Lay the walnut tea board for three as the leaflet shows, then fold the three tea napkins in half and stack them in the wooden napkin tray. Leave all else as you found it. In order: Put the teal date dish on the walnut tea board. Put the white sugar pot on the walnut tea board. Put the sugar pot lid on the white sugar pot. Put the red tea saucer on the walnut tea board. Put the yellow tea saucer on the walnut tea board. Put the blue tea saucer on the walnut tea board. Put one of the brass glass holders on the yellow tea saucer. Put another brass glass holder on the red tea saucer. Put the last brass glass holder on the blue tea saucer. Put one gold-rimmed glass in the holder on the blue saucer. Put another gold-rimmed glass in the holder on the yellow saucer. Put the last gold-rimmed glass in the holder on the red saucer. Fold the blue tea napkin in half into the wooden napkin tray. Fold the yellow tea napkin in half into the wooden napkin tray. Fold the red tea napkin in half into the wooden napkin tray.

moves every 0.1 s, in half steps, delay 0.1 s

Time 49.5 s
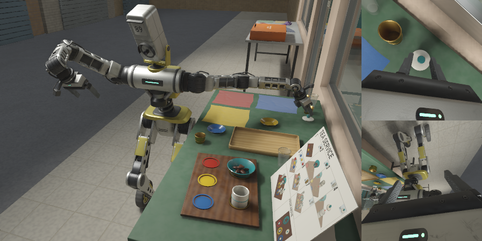C527 R389626558534581549409514540110e357583602 L684680624557582508515499401042e582634633

L504518500
L502510501
hold
hold
hold
L502498501500500500496
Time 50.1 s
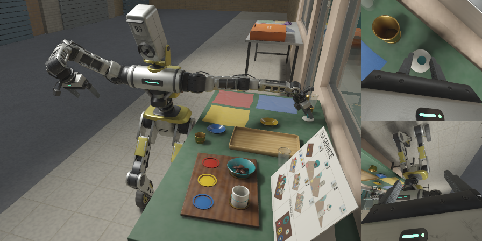C527 R389626558534581549409514540110e357583602 L685683624557582508515500401042e583636632

hold
L500500500500500500496
L500500500500500500496
L500500500500500500496
L500500500500500500496
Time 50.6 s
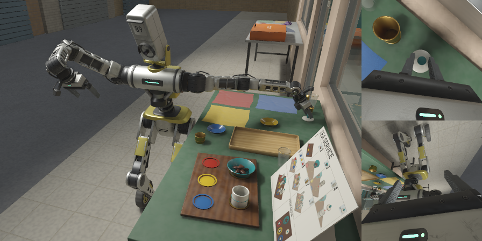C527 R389626558534581549409514540110e357583602 L685683624557582508515500401032e583636632

L500500500500500500496
L500500500500500500496
L500500500500500500496
L500500500500500500496
L500500500500500500496
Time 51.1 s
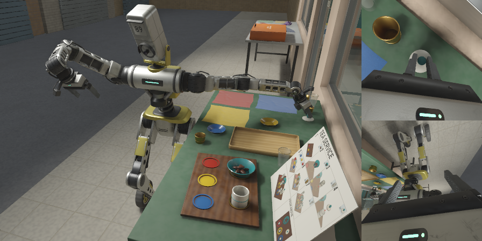C527 R389626558534581549409514540110e357583602 L685683624557582508515500401022e583636632

L500500500500500500496
hold
L500500500500500500496
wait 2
L500482500e500500500
L498460499
L495438492
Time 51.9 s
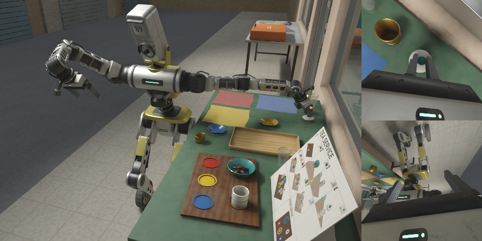C527 R389626558534581549409514539110e357583602 L685681624557582508515499401021e583636632

L491426483
L478438462500506500500
L465458442500514500500
L457472431500518500500
L455480427499516502500
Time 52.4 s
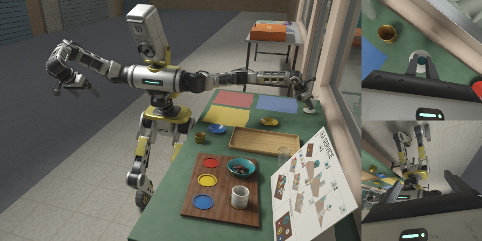C527 R389626558534581549409514540110e357583602 L679665614557582505508500400021e581629636

L454486424499516502500e494500510
L455486422500516500500e497502505
L456486425500516500500e499500502
L456484425500516500500e501498498
L454484424499516502500
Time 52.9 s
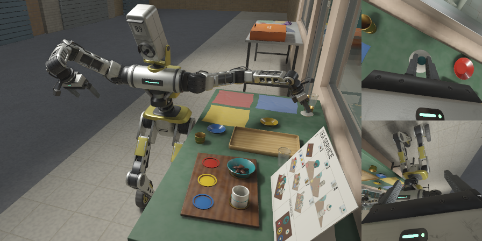C527 R389626558534581549409514540110e357583602 L666661593557582496493500400021e579628639

L451486425499516502500
L449488428500516500500
L447488429500516500500
L444488430500518500500e506500490
L443490431500518500500e507504488
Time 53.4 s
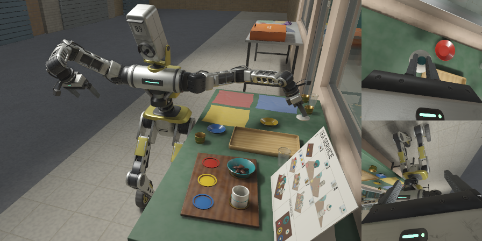C527 R389626558534581549409514539110e357583602 L652657573556582487478500402021e580626638

L442490433499520502500e507502488
L438492436499520502500e507498488
L437494437500520500500e507500488
L436494439500520500500
L433494440500520500500
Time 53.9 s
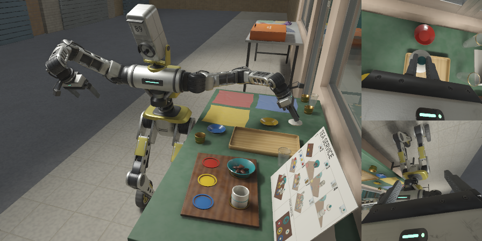C527 R389626558534581549409514540110e357583602 L635655555553582477460500408021e582626634

L432496441500520500500
L432496441499520502500
L432496441499520502500e514502469
L432494441500520500500e515502463
L432494441500520500500e515500463
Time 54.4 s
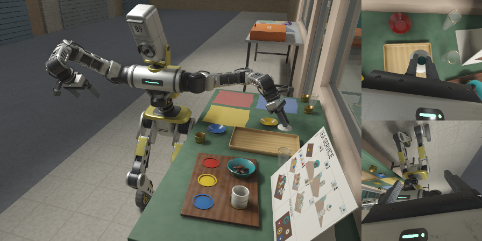C527 R389626558534581549409514540110e357583602 L617654539547582467443499418021e585625628

L432494441500520500500e515496463
L432496441500520500500e515496455
L432496441500520500500e513496450
L431496440500520500500e514498448
L433496440499520502500
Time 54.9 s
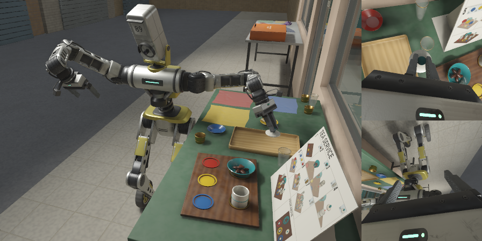C527 R389626558534581549409514539110e357583602 L598652522540582459429500430021e589624615

L434496438500520500500
L438496436500522500500
L442496433500520500500
L446498431499518502500
L447498429497516501500
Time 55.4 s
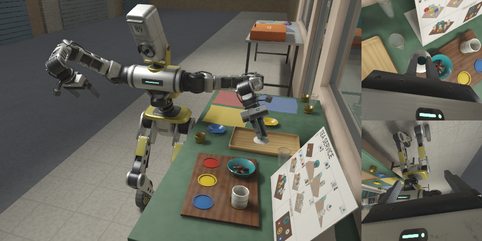C527 R389626558534581549409514540110e357583602 L581651505531582452417500445021e591622598

L450498427498516499500
L453500423500516500500
L458500422500514500500
L461500421498514499500
L463500420498514499500
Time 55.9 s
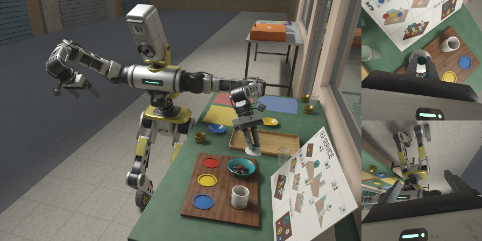C527 R389626558534581549409514540110e357583602 L568651484524582448410499457021e588622576

L463500420500514500500
L463500420500514500500
Re500500500 L463500420498514499500e462496435
L463502420498514499500
L465502421497514501500
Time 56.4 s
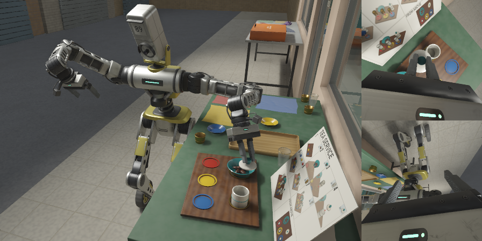C527 R389626558534581549409514540110e357583602 L557652461517582445405500470021e579623557

L467520430499512502500
L474536443500510500500
L484544468498506499500
L496540491
L502524501
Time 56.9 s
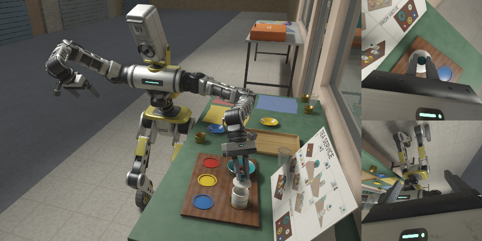C527 R389626558534581549409514540110e357583602 L550660447512582444402499478021e569625545

hold
hold
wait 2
L500502500
L500508500
L500512500
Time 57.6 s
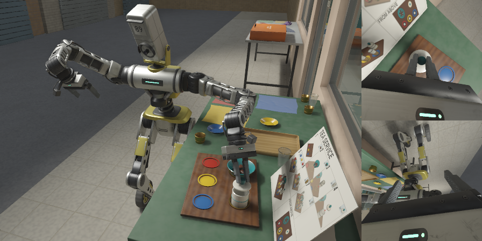C527 R389626558534581549409514540110e357583602 L551662447512582443402499478021e569626545

L500512500
L499510502
L499510502
L500508500
L500506500
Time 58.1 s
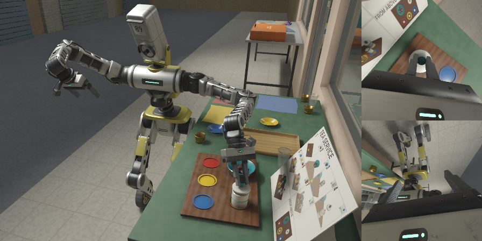C527 R389626558534581549409514540110e357583602 L551665447512582444402499478021e569626545

L500506500
L500506500
L500504500
L500504500
L500504500
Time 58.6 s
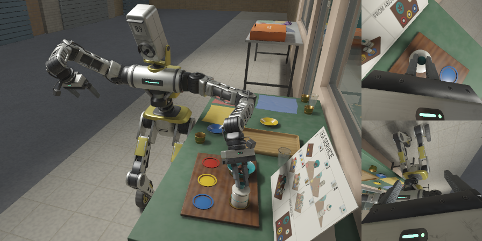C527 R389626558534581549409514540110e357583602 L551667447512582444402499478021e569627546

L500504500
L500504500
L500504500
L500504500
L500504500
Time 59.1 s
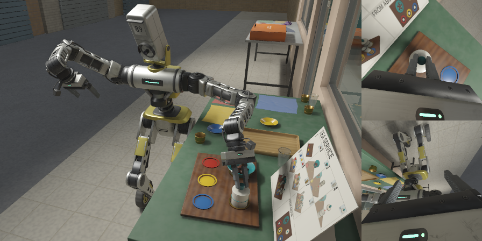C527 R389626558534581549409514540110e357583602 L551668447512582444402499478021e569627546

L499504502
L499506502
L500508500
L500500500
hold
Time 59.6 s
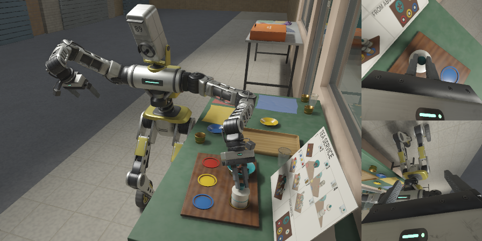C527 R389626558534581549409514540110e357583602 L551668447512581443402500478021e569627546

hold
hold
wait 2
L498500499500500500521
hold
hold
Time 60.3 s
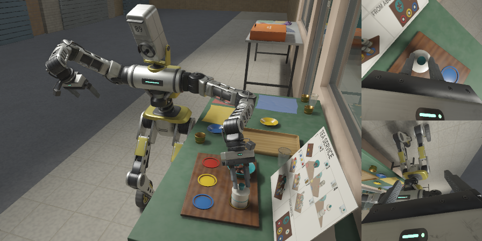C527 R389626558534581549409514540110e357583602 L550668447512582444402499478042e569627546

hold
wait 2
L498482511
L498462522500500500540
L507446544500498500540
L518446564502496501540
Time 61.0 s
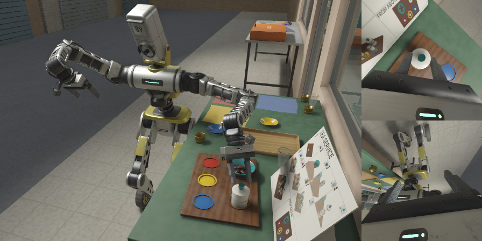C527 R389626558534581549409514540110e357583602 L550662451512582443402499478063e571626547

L533456578503488502532
L544474586506478501500
L549486590508474502500
L552490589507476504500
L554492590505478503500
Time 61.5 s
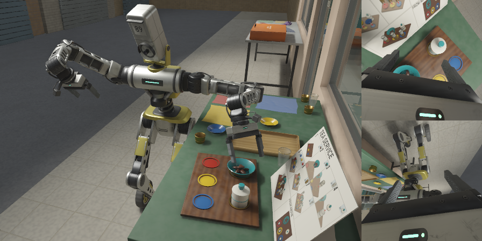C527 R389626558534581549409514540110e357583602 L561654473519584449407499463110e582623561

L554492590506478501500
L552494589508478502500
L554494590508478502500
L556494589506478501500e519502574
L560496584505478503500
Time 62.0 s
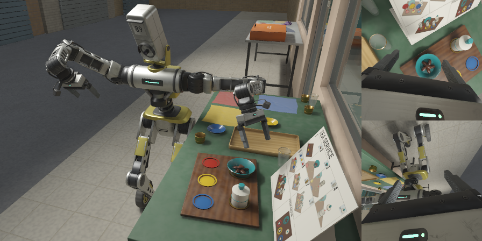C527 R389626558534581549409514540110e357583602 L576651497527587458417500444110e589621582

L565498578505478503500
L570498574505478503500
L576500568503480502500
L582504562503480502500e498508562
L586506555502480501500
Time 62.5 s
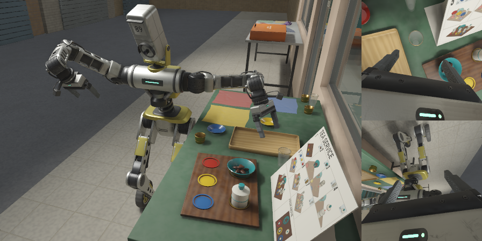C527 R389626558534581549409514540110e357583602 L595651518533589467430500429110e591622602

L589508550502480501500
L589508550502480501500
L589508550502480501500
L590506548502482501500e496504523
L590506548502482501500e497508517
